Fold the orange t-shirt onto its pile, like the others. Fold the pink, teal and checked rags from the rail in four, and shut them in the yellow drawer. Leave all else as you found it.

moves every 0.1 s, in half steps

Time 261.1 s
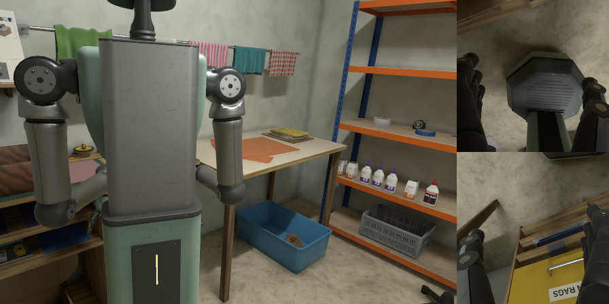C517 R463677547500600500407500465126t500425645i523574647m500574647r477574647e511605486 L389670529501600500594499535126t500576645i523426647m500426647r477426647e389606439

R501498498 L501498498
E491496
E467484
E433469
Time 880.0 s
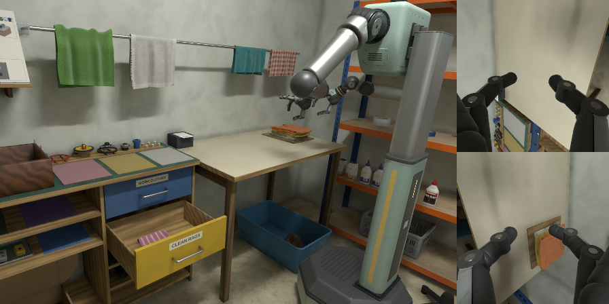C517 R635561693440570538452430553041t500470645i523603629m500529647r477603629e758533666 L591562653469570564548570447042t500530645i523397629m500471647r477398629e573518536

R458454556513506509500 L458452559509494514500
R458450562515506511500 L455448562512494514500
R458448559516506509500 L456446560514496515500e486504555
R458444559518506510500 L456442560514496515500e482500559
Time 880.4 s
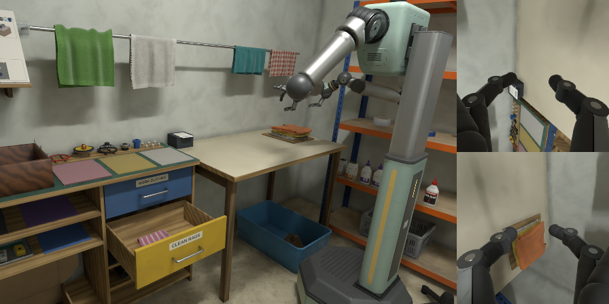C517 R625550707437561549460421546041t500470645i523603629m500529647r477603629e747536671 L581550668459560569541579455042t500530645i523397629m500471647r477398629e571520547

R458444556515506511500 L456444558511494515500e485500559
R459444555515504511500 L458442556511494515500e488498559
R459444555516504509500 L459442557511494515500e487494556
R460444553516506509500 L459442555512494514500e487492553
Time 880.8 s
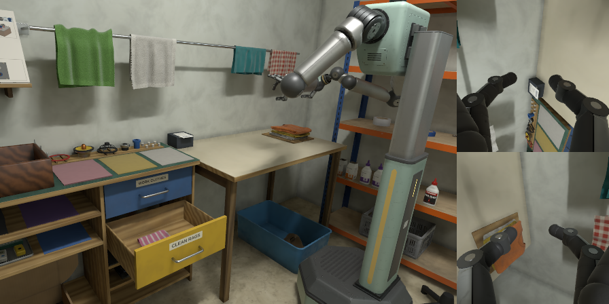C517 R616540719435551556467414539041t500470645i523603629m500529647r477603629e736537678 L572539679451551571535586463042t500530645i523397629m500471647r477398629e568520560

R457440553516506512500 L459438555514494515500
R457440550515506511500 L460440553511496515500
R459438552515506511500 L460438553511496515500
R461438549516506509500 L459438552512494514500
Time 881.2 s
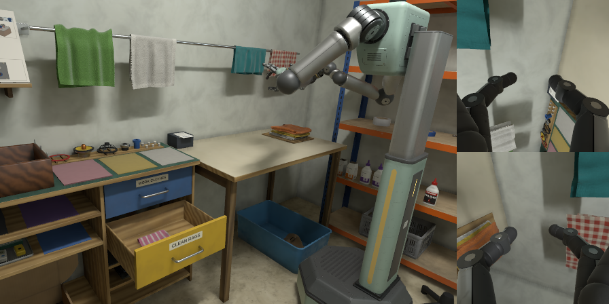C517 R605525732434538565476408529041t500470645i523603629m500529647r477603629e724536684 L561525693443538573526593472042t500530645i523397629m500471647r477398629e566518571

R461438549516506509500 L460436550514494515500
R460436547516504512500 L460434550512494516500e491480549
R460436547515504511500 L461434549509496514500e491478546
R461434546507504504500 L463432547
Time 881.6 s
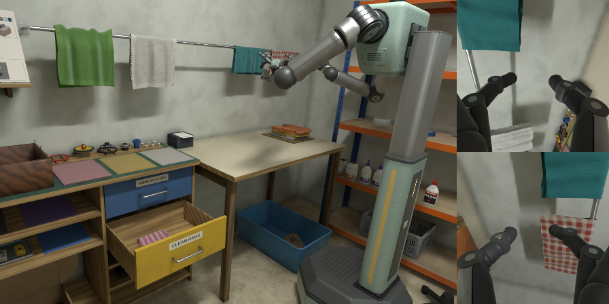C517 R597514742434527571483404520041t500470645i523603629m500529647r477603629e713533690 L553512703437526573518596480042t500530645i523397629m500471647r477398629e564513582

R463432544500502497500 L463432547499498499500
R463430544493500493500 L461430546493498493500
R463428544490500491500 L463426544490500491500
R464428543488500489500 L464428543488502489500
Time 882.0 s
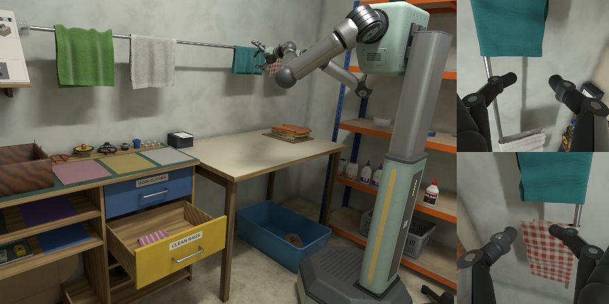C517 R588499753436529571480404522041t500470645i523603629m500529647r477603629e697527694 L544497714436529571519596478042t500530645i523397629m500471647r477398629e568514592

R463424542488500489500 L464426543488500489500
R463422542488500489500 L463422542488500489500
R465424539487500491500 L462422539490500491500
R468428533488500492500 L467428537490500491500
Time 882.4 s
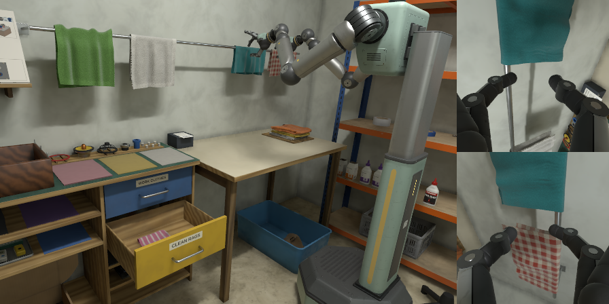C517 R579482764440542568472409532041t500470645i523603629m500529647r477603629e676515697 L534480725440542568528591468042t500530645i523397629m500471647r477398629e577510612

R469434529491498492500 L472432531491500492500
R477446522493498493500 L480444522493500493500
R484458515494500495500 L485458516496500496500
R493476507 L493476507
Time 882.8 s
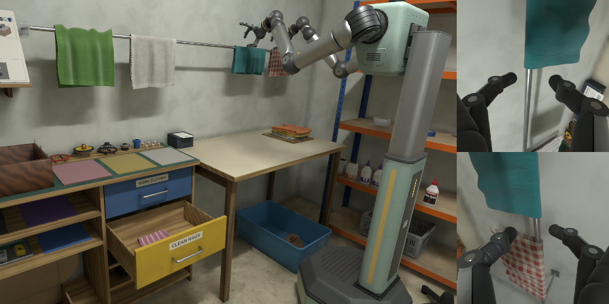C517 R573470770442550564467413537041t500470645i523603629m500529647r477603629e665502699 L529469731442549565532587463042t500530645i523397629m500471647r477398629e579498624

R500490500
L501498496500500500500
hold
hold
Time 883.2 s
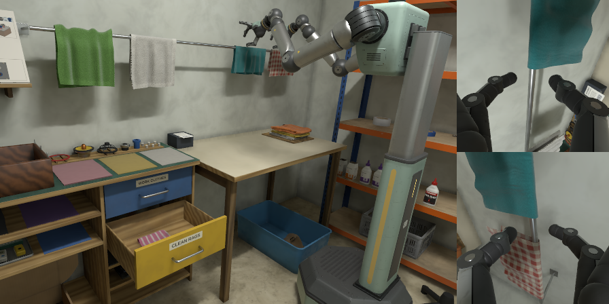C517 R573469770442550565467413537041t500470645i523603629m500529647r477603629e664501699 L529468731442550565533587462042t500530645i523397629m500471647r477398629e579497625

hold
hold
hold
L501496496
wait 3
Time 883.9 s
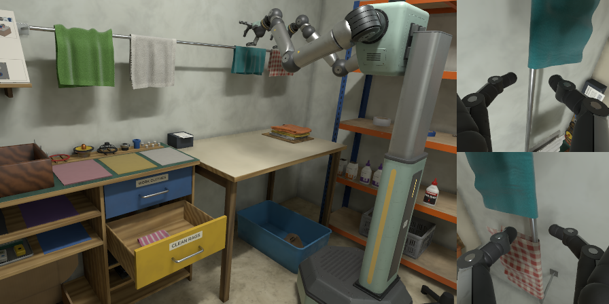C517 R573469770442550565467413537041t500470645i523603629m500529647r477603629e665501699 L529468731442550565533587462042t500530645i523397629m500471647r477398629e579497625

R496500504499500499500 L496504502499500499500
R488504511497500497500 L489512509497500497500
R482506516496500496500 L487516515495500493500
R480508519494500495500 L484518518494500492500
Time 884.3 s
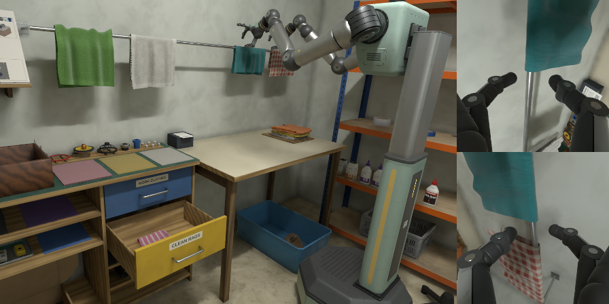C517 R570471773444553563465415540041t500470645i523603629m500529647r477603629e662498700 L526471734444554563536584460042t500530645i523397629m500471647r477398629e580495627

R480506519493500493500 L483514519494500495500
R481504518493500493500 L484512518494500495500
R481504515494500495500 L484508515493500493500
R482504516494498495500 L484504515493500493500
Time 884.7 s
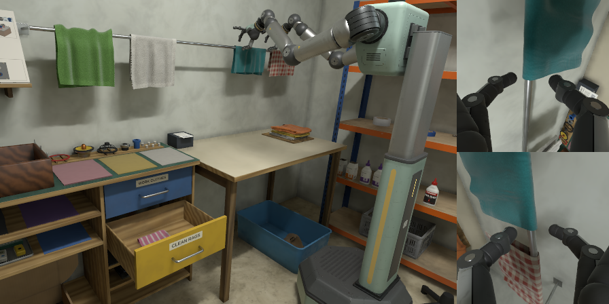C517 R565473778447559560461419544041t500470645i523603629m500529647r477603629e658490700 L522474738447560560540580455042t500530645i523397629m500471647r477398629e580489631

R481502518493498493500 L482500516493498493500
R482498516491500492500 L485498516493498493500
R484498515491500492500 L487496515491500492500
R489498512491500492500 L488494511491500492500
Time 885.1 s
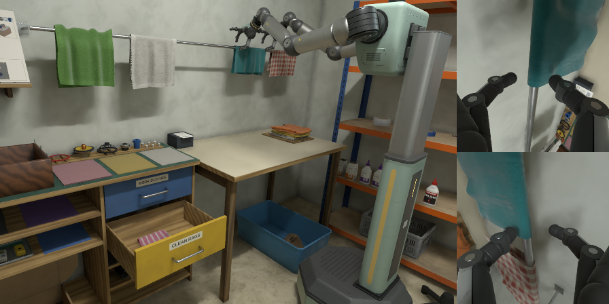C517 R561474783450566556456425550041t500470645i523603629m500529647r477603629e654479701 L518474742450567556544575451042t500530645i523397629m500471647r477398629e581478635

R490498508493500493500 L492492509493500493500
R494496503496500496500 L496492504496500496500
R500498500
hold
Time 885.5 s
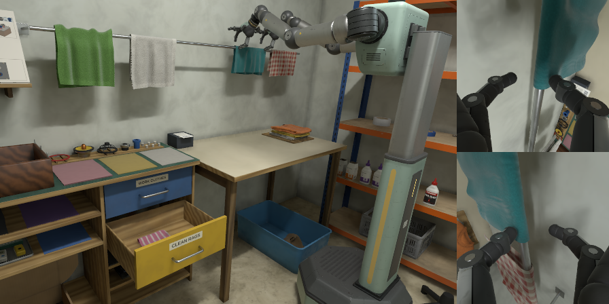C517 R560474784452569554454428552041t500470645i523603629m500529647r477603629e652471701 L517473744452569554546572448042t500530645i523397629m500471647r477398629e581470637

R503498497500500500500
hold
hold
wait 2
R507498495
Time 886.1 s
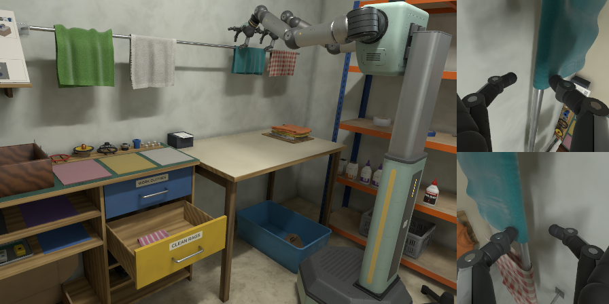C517 R559473784452569554454428552041t500470645i523603629m500529647r477603629e652471701 L517473744452569554546572448042t500530645i523397629m500471647r477398629e581470637

R508498494 L505498494
hold
R504496496
hold
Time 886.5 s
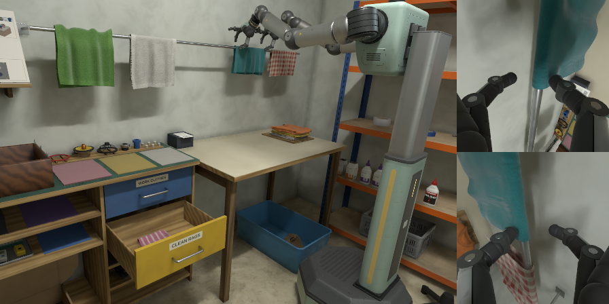C517 R560473784452569554454428552041t500470645i523603629m500529647r477603629e653472701 L517473744452569554546572448042t500530645i523397629m500471647r477398629e581470637

hold
R503498497
hold
R503498497 L503498497
hold
R501498499
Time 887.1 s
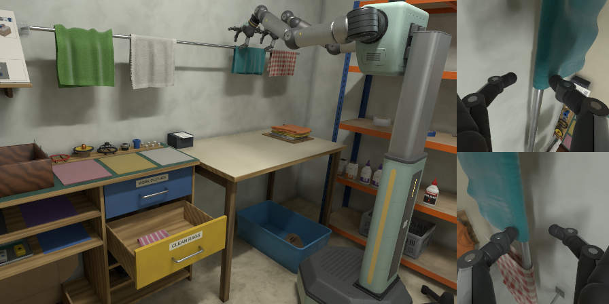C517 R560473784452570554454428552041t500470645i523603629m500529647r477603629e652471701 L517473744452569554546572449042t500530645i523397629m500471647r477398629e581470637

L501500496
hold
R503498497 L501498496
L503498497
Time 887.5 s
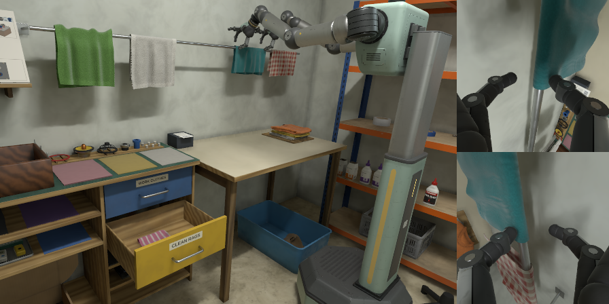C517 R559473784452569554454428552041t500470645i523603629m500529647r477603629e652471701 L517473744452569554546572448042t500530645i523397629m500471647r477398629e581470637

R503498497 L503498497
L503498497
R503498497
L503498497
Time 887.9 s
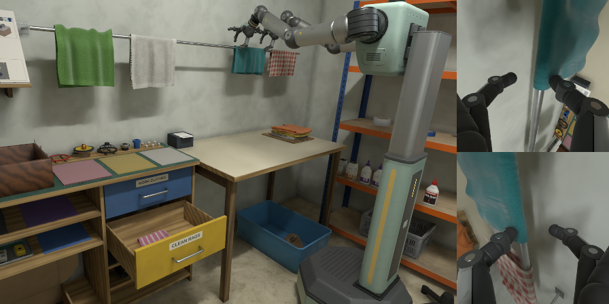C517 R559473784452569554454428552041t500470645i523603629m500529647r477603629e652470701 L516473744452569554546572448042t500530645i523397629m500471647r477398629e581469637

hold
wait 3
R503498497 L501498496
R501498499
L503498497
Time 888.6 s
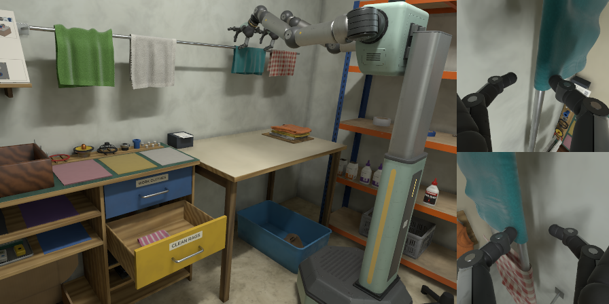C517 R559473785452569554454428552041t500470645i523603629m500529647r477603629e652470701 L516473744452569554546572448042t500530645i523397629m500471647r477398629e581469637

L503498497
R503498497
L503498497
R503498497
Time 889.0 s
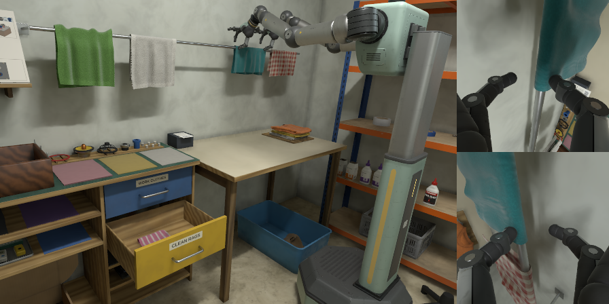C517 R559473785452570554454428552041t500470645i523603629m500529647r477603629e652469701 L516474745452569554546572448042t500530645i523397629m500471647r477398629e582468638

R501498499 L501498496
L501498496
hold
L503498497
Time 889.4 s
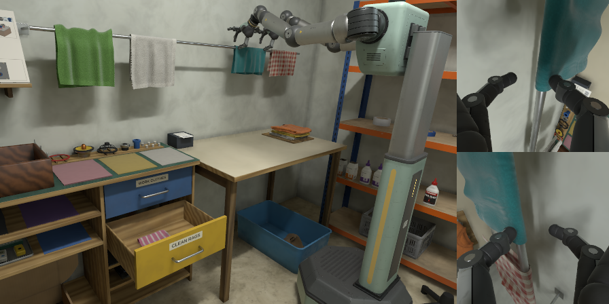C517 R559473785452570554454428552042t500469645i523603629m500529647r477603629e652468701 L516473745452569554546572449042t500530645i523397629m500471647r477398629e582467638

L501498499
hold
R501500499
Rt500501499 L501500496
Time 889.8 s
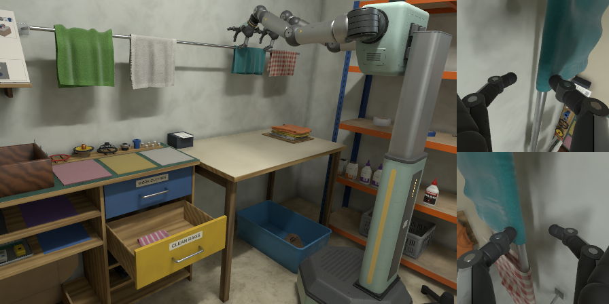C517 R559473785452570554454428552042t500469645i523603629m500529647r477603629e652468701 L516473745452569554546572448042t500531645i523397629m500471647r477398629e582467638

R503500497
hold
hold
R504498498 L503498497
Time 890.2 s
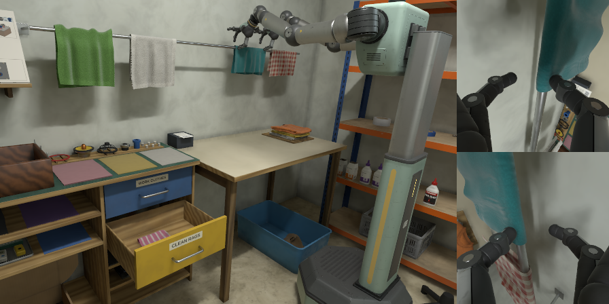C517 R559473785452570554454428552042t500469644i523603629m500529647r477603629e652468701 L515473745452569554546572448042t500531645i523397629m500471647r477398629e582466638

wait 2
Lt500499499
hold
R503500497t500502501 L503500497t500498499
R503502497 L501502499499502499500
R503504497 L500502500
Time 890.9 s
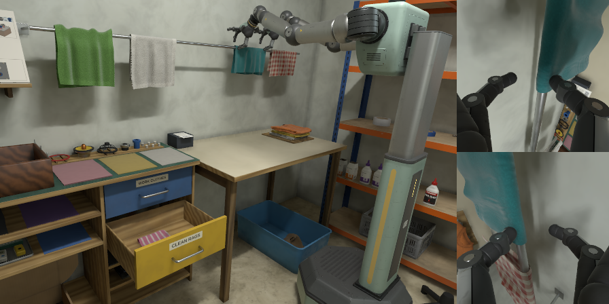C517 R559473785452570554454428552041t500470645i523603629m500529647r477603629e652468701 L515474745452570553546571448042t500531644i523397629m500471647r477398629e582465638

R501506499 L500502500
R500508500 L500504500t500498500
R500508500 L499506499
R500508500 L499506499t500497500
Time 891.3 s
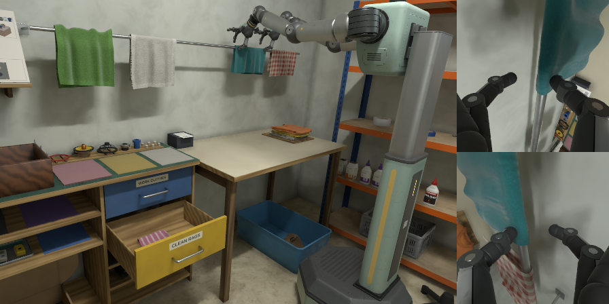C517 R559475785452570554454428552041t500470645i523603629m500529647r477603629e652469701 L515474746453570553546571447043t500532645i523397629m500471647r477398629e582463638

R500508500
R499508501t500501500 L499504499
R499508501 L499504499
R499508501 L499504501t500496500
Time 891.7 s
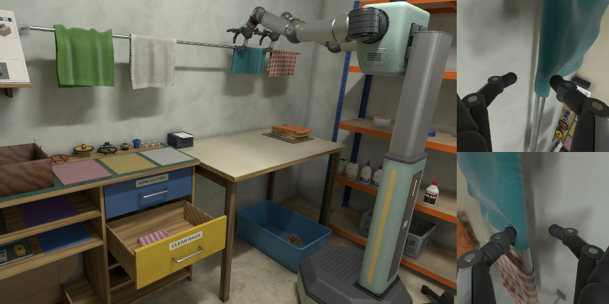C517 R559476785452570554454428552042t500469645i523603629m500529647r477603629e652469701 L515475746453570553546571447043t500531645i523397629m500471647r477398629e582463638

R499506501t500502499
R499504501 L500500497
R500502500 L501498496
R501500499 L501498496t500495500
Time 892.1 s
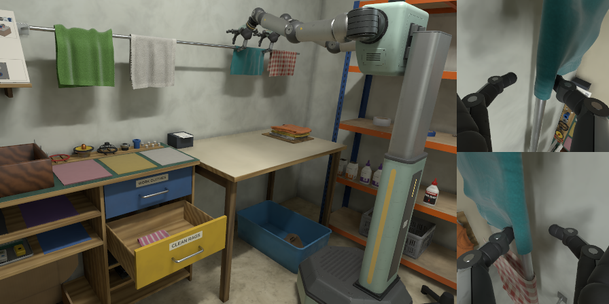C517 R558478786452570554454428552043t500468645i523603629m500529647r477603629e652469701 L514477747453570553547571447043t500532645i523397629m500471647r477398629e582463638

Rt500504499 L501496496
R501500499 L501498496
Lt500494499
R501498499t500505499 L503498494
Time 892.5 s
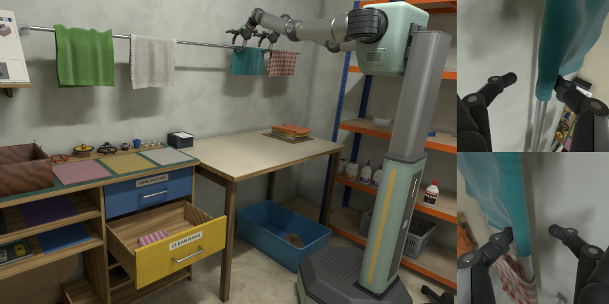C517 R557478786452570554454428552043t500468645i523603629m500529647r477603629e652469701 L514477748453570553546571447043t500532646i523397629m500471647r477398629e582461639

R503498497 Lt500493498
hold
Rt500505499 L504496493
Lt500493498
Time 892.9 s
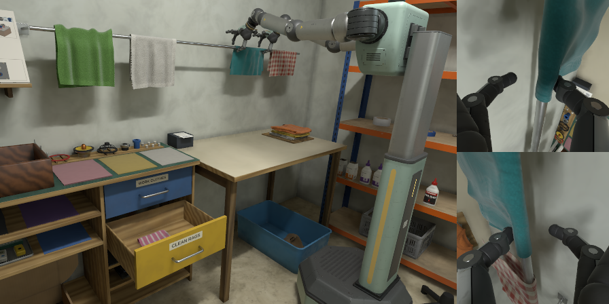C517 R557479787452570554454428552042t500469645i523603629m500529647r477603629e652469701 L513477748453570553546571447042t500531645i523397629m500471647r477398629e583461639

Rt500505499
hold
Rt500503500m500499500 Lt500496499m500502500
Rt500504499i500498502m500494498r500498502 L505494491t500495499i500502501m500506499r500501501
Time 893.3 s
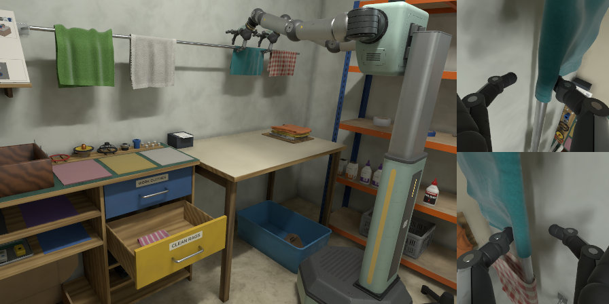C517 R557479787452569554454428552042t500469645i523603629m500529647r477603629e652469701 L513477748453570553546571447042t500531645i523397629m500471647r477398629e583461639

R505498494t500501500i500501500m500498500r500500501 L507496490t500499500i500500501m500502500r500499500
R507500493t500502500m500498500 L508498488t500498500m500502500
R508502491t500505499i500498502m500495499r500498502 L508498488t500494499i500502502m500506499r500503503
Rt500503500i500499500m500498500r500500499 L508500488t500496500i500499500m500503500r500501500
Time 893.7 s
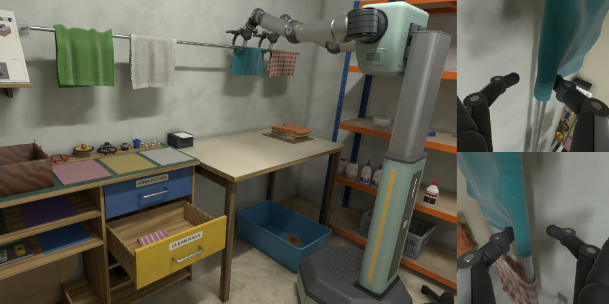C517 R557479786452569554454428552038t500469645i523602630m500525646r477602630e652470701 L514477747453570554546571448038t500531645i523398630m500476646r477398629e582464638

R508502494t500505500m500497500r500501499 L508502488t500494500m500503500
R508502494t500504500i500502498m500498501 L507502490t500494500
R507504493t500505500m500496500 L508502491t500494499m500503500r500498499
R507502493t500505500m500497500 L508500491t500494499
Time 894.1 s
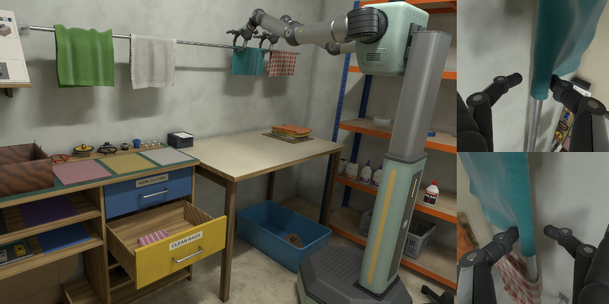C517 R558480785452569554454428552030t500474645i523599632m500521646r477601631e652472701 L515478746453570554546571448030t500526645i523397629m500479646r477397629e582467638

Rt500505500m500496500 L505500491503500500500t500497499r500500501
R508500494t500505500 L505502491t500494498i500504503m500507498r500504504
R507500493t500505500m500496500 L505500491t500497500i500501500m500502500r500501500
R505502494t500505500 L507500493t500496500i500499499m500503500
